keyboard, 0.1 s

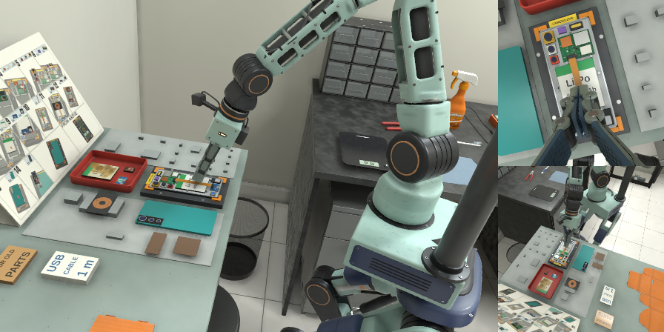R -53 573 820, -34 94 4, 12 0 99, 0. Base. Camera 1444, 6 55 83, 99 -11 0

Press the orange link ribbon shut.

> a4
